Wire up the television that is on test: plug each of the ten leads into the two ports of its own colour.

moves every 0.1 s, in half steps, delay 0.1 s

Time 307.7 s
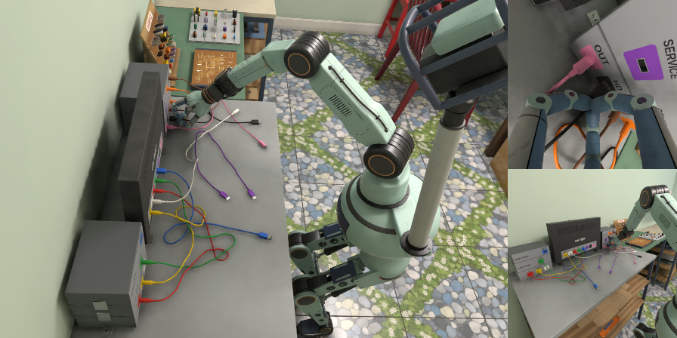C546 R452771568428569500465463586001t500491633i505503630m492505633e549671528

R480500499500500516500m519489483
R474500499500498512500i487493489
R470500496
R472502496499500504500
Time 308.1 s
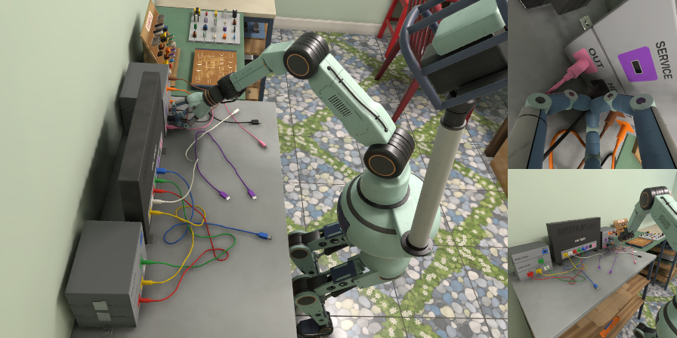C546 R450771568423563501468461586001t500490633i505502629m491505633e548673529

hold
hold
R486500496t500514491i489494491m517490486
R498500498t500511494i493496495m514492490
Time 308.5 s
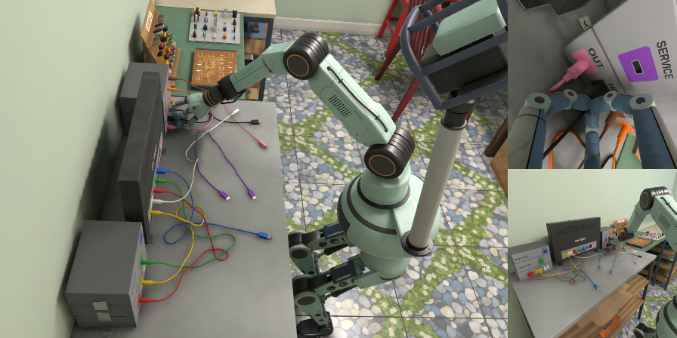C546 R450771568422562501469460586001t500490633i505502630m492505633e548673529

R502500496t500509495i495497497m511494492
R504500497t500507495i496498497m510494492
R504502497t500503496i500500498m506496494
R506502499t500496498i506503500m498500497
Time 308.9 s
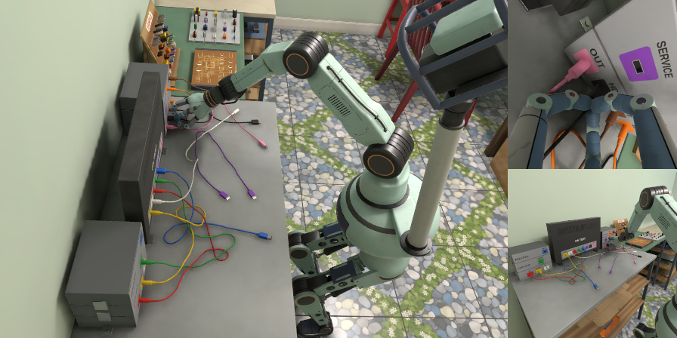C546 R451771568422562500469460586001t500491632i506504630m492507633e549672529

R506500499t500490500i511506502m492503499
R506498499t500489501m490503500
R506498499
R508496499t500495501
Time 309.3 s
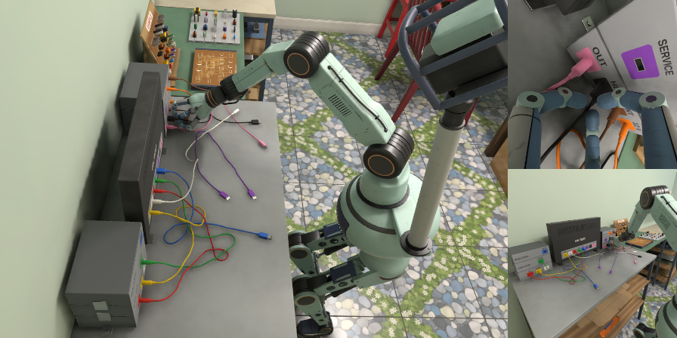C546 R452771568422562500469460586020t500481633i515509632m484509633e549671529

R510490499m499501500
R516484500500500498500
R536482501503496494500
R558482503505490493500t500501500
